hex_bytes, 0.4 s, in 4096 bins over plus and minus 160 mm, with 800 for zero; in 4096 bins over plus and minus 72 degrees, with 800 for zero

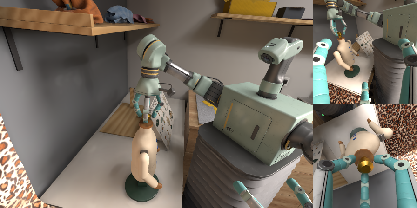R -12 324 517, -1 99 -11, -88 -6 -47, 44, tips 0 -30 147, 26 15 147, -26 15 147. L 248 326 208, -21 7 98, 90 -37 22, 142, tips 0 82 147, 71 -41 147, -71 -41 147. Base. Camera 731, 4 47 88, 100 -8 0

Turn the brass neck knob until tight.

80480C7F384A7808A3AFC8008008008008008008008008008017FE804800800800000800800800800800800800800800800800800
